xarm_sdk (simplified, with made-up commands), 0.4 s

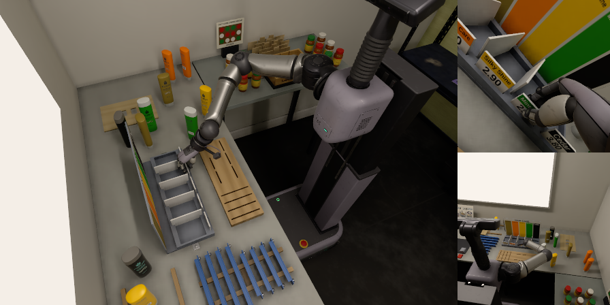R 579 -156 23, 6 3 -100, 100 2 6, 0, tips 13 34 104, 21 44 105, 6 44 105, -8 36 46. Base. Camera 677 472 955, -24 -55 -80, -92 39 1
arm.set_servo_cartesian([578.6, -155.6, 23.3, 176.4, -1.5, 91.1])
arm.set_gripper_position(0)
arm.move_thumb(12.9, 34.0, 104.2)
arm.move_index(21.1, 44.5, 105.0)
arm.move_middle(5.5, 44.3, 105.0)
arm.move_ring(-8.3, 36.5, 46.4)
base.move(0.0, 0.0, 0.0)

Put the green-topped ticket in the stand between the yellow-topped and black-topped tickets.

arm.set_servo_cartesian([578.2, -156.1, 20.5, 176.4, -1.6, 91.2])
arm.set_gripper_position(52)
arm.move_thumb(12.7, 30.2, 104.6)
arm.move_index(20.9, 49.3, 105.3)
arm.move_middle(5.0, 49.0, 105.4)
arm.move_ring(-8.3, 35.3, 47.6)
base.move(0.1, 0.0, 0.0)
